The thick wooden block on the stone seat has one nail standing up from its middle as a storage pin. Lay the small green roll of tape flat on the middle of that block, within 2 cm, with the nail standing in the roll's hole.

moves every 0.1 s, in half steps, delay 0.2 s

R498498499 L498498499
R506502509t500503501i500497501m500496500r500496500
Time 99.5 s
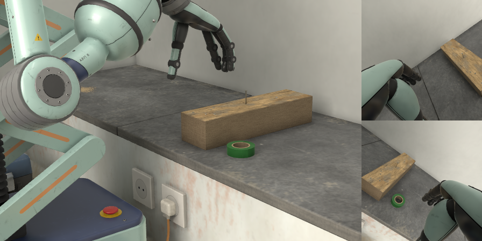C517 R505561530499600499580501560096t515488623i521606624m504606625r487607622e446552454 L469548608500600499420500440096t515512623i521394624m504394625r487393622e390514650

R517508528t500505501i500495501m500495500r500495500
R531522545m500495500r500495500
R540538557i500497501m500498500r500497500
R540552560501498498500t500507502i500495501m500497500
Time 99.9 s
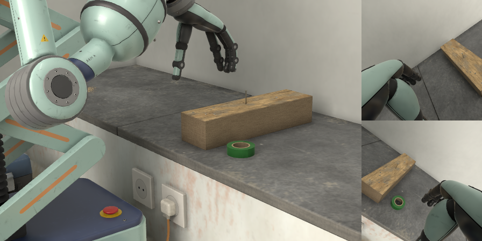C517 R509564535499600499580501560094t515493624i521601625m504602625r488602622e450553459 L469548608500600499420499440096t515512623i521394624m504394625r487393622e390514650

R539560559t500501500i500499500m500499500
R537566557m500499500
R535568553
R535572551
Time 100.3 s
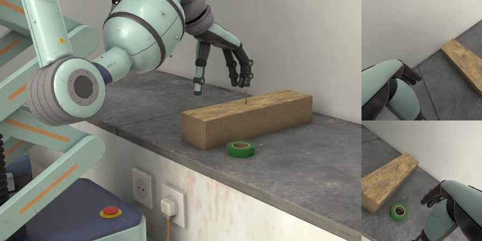C517 R517576548499600499580501561089t515495625i521599626m504600625r488600622e454555469 L469548608500600499420499440096t515512623i521394624m504394625r487393622e390514650

R533574547
R527566540501498498500
R520554530
R511534518
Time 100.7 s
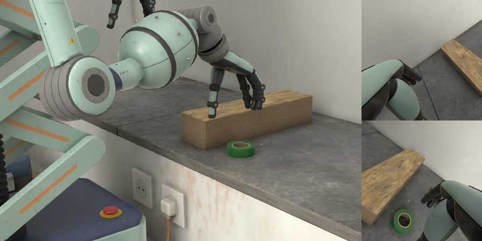C517 R525592559499600499579501561091t515494624i521600625m504600625r488600622e457556478 L469548608500600499420499440096t515512623i521394624m504394625r487393622e390514650

hold
hold
hold
hold
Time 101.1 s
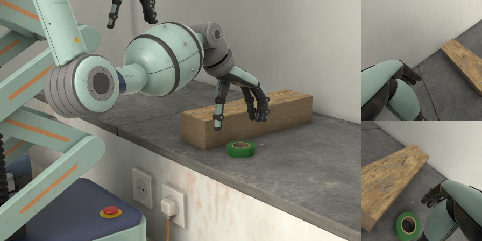C517 R526596561500600500579500561091t515494624i521600625m504600625r488600622e457556480 L469548608500600499420499440096t515512623i521394624m504394625r487393622e390514650

hold
hold
hold
hold
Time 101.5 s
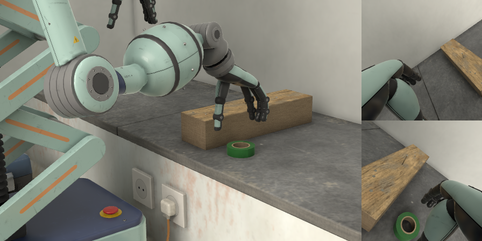C517 R526596561500600500579500561091t515494624i521600625m504600625r488600622e457556480 L469548608500600499420499440096t515512623i521394624m504394625r487393622e390514650

R502514504t500503500i500498500m500498500r500498500
R506532509t500506500i500495500m500495500r500495500
R506544512m500495500
R506550512t500504500i500496500m500495500r500495500
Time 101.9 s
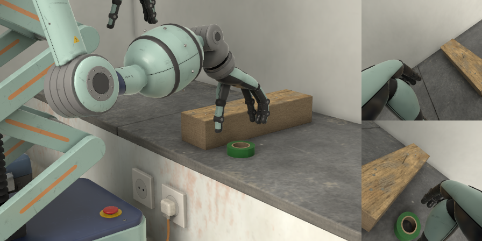C517 R527600562500600500579500561086t515497624i521597626m504598625r488598622e457556481 L469548608500600499420499440096t515512623i521394624m504394625r487393622e390514650

R504546508t500505500m500499500e516496512
R502534504t500511501i500495501m500497500e524492501
R500522500t499500500i500499500m500499500e522494501
R498512499t500497500
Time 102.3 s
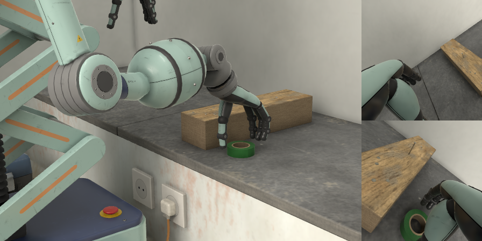C517 R528610564500600500579500561075t515504624i521593626m504594625r488594622e459556482 L469548608500600499420499440096t515512623i521394624m504394625r487393622e390514650

R498506499
hold
hold
hold
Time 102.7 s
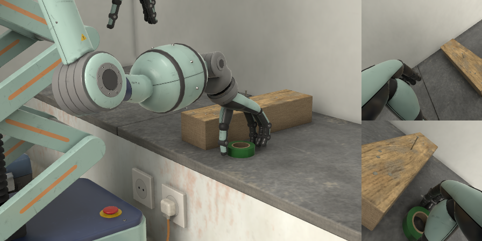C517 R528612564500600500579500561076t515501625i521593626m504593625r488594622e460555482 L469548608500600499420499440096t515512623i521394624m504394625r487393622e390514650

Rt500503500i500497500m500496500r500497500
Rt500506500i500494500m500493500r500493500
Rt500510500i500491500m500490500r500490500
Rt500511500i500490500m500489500r500489500
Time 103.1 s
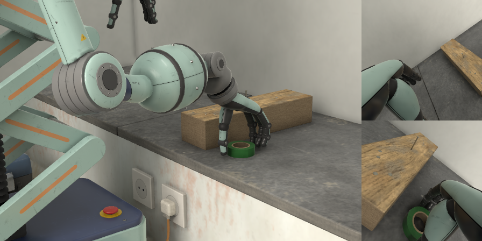C517 R528612564500600500579500561071t515504625i521590626m504589625r488591622e460555482 L469548608500600499420499440096t515512623i521394624m504394625r487393622e390514650

Rt500504500i500496500m500495500r500495500
Rt500498500i500496500m500499500r500495500
Rt500503500i500499500r500496500
Rt500510499i500496499m500498499
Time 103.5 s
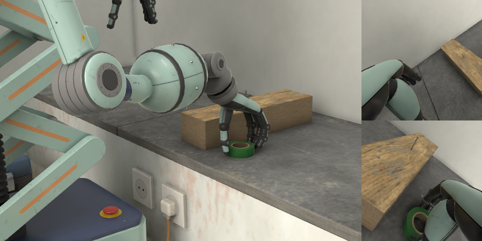C517 R528612564500600500579500561058t515509625i521583626m504582625r488581622e460555482 L469548608500600499420499440096t515512623i521394624m504394625r487393622e390514650

Rt501516498i500494499m500496499
hold
Rt500514499i500490500m500493500r500498500
hold
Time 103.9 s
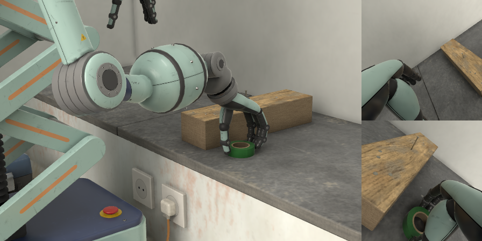C517 R528612564500600500579500561055t516512624i521583625m504583625r488578622e460555482 L469548608500600499420499440096t515512623i521394624m504394625r487393622e390514650

Rm500492499
Rt500515499i499491499m500493499
hold
R500492500
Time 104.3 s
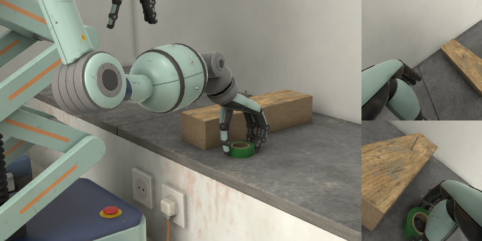C517 R528612564500600500579500561055t515511624i521581626m504581626r488576622e460555482 L469548608500600499420499440096t515512623i521394624m504394625r487393622e390514650

R500480500
R499462504
R502448511
R506432522
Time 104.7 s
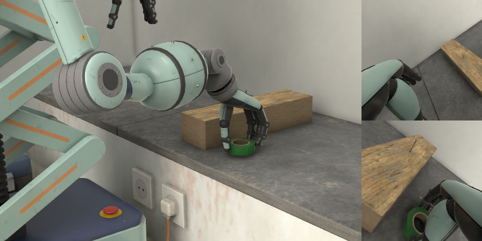C517 R528608564500600500579500561055t515511625i521581625m504581626r488576622e460555482 L469548608500600499420499440096t515512623i521394624m504394625r487393622e390514650

R508422536
R511420548
R514424555e551478553
R516428562e562468554
